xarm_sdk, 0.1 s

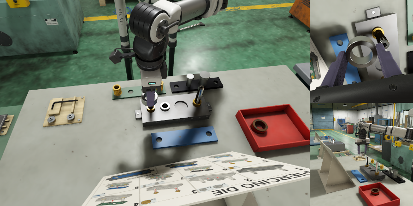R 803 -67 161, 0 -3 -100, -100 0 0, 49. Base. Camera 1155 -94 568, -62 8 -78, 13 99 -1
arm.set_servo_cartesian([803.3, -67.0, 160.6, -179.8, -1.8, -90.1])
arm.set_gripper_position(380)
base.move(0.0, 0.0, 0.0)

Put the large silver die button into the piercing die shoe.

arm.set_servo_cartesian([785.8, -15.5, 153.4, -180.1, -2.2, -89.8])
arm.set_gripper_position(303)
base.move(0.0, -0.1, 0.0)
